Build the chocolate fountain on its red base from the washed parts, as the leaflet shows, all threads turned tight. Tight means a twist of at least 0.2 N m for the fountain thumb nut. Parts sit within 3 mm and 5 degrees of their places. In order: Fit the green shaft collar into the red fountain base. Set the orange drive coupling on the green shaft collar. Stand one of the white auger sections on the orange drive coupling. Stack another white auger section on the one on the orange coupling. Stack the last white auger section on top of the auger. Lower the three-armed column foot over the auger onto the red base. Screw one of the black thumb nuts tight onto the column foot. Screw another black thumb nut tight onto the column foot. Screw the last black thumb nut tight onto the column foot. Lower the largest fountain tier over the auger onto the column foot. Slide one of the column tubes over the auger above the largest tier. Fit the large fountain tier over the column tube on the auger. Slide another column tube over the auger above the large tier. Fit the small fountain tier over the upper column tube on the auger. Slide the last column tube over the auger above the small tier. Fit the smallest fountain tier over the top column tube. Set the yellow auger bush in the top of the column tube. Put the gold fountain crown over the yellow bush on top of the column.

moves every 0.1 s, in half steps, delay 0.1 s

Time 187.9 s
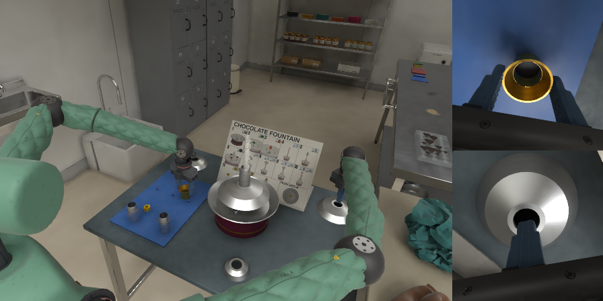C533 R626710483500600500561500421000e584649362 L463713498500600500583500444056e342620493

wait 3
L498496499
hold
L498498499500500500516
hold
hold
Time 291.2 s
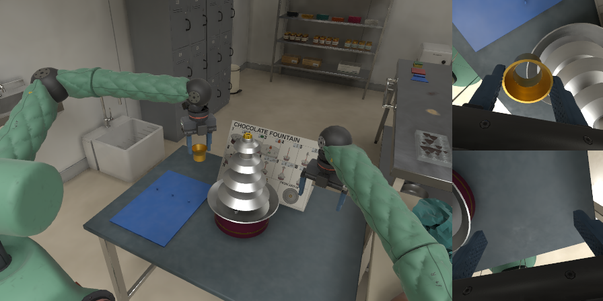C533 R579658424500600500583500444110e595626300 L486637470500600500594500535056e360589483

L573396497e588464473
L580404498e597468468
L586414498e605474465
L593430497e613482462
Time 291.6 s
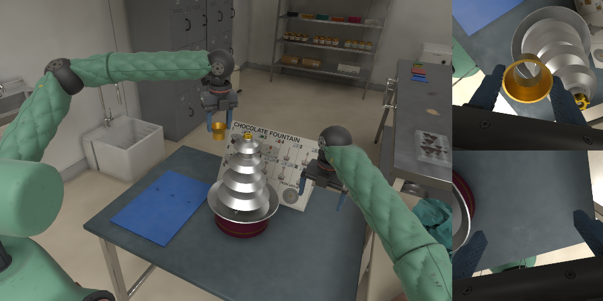C533 R579658424500600500583500444110e595626300 L504616469500600500594500535056e378580476

L596452496e615492463
L580486496e597508473
L558514497e573520484
L529524499e545524496
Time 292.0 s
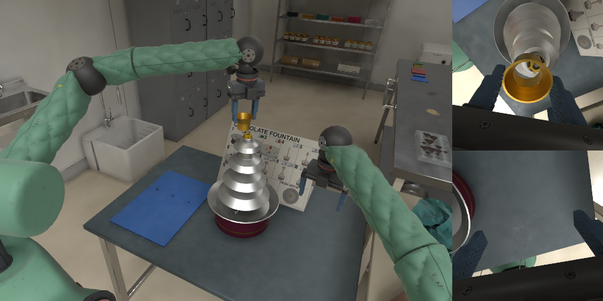C533 R579658424500600500583500444110e595626301 L522612469500600500593500536056e396579470

L506520501e525520502
L496508500
hold
hold
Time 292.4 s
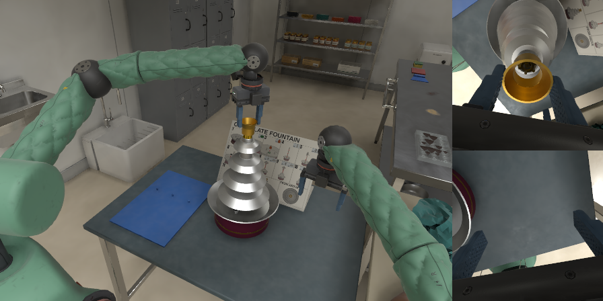C533 R579658424500600500583500444110e595625300 L523615469500600501593499536056e397580470

hold
hold
L496502498
L497504497
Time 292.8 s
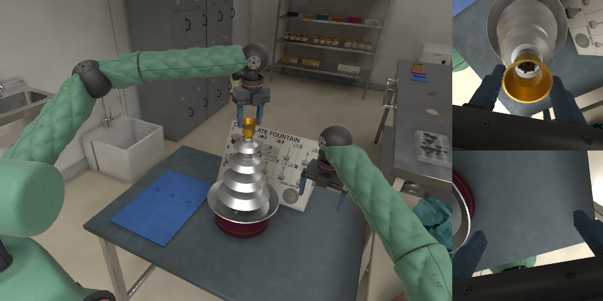C533 R579658424500600500583500444110e595626300 L524616469500600501593500535056e398580470

L497506497
L498508499
L498508499
L496508498
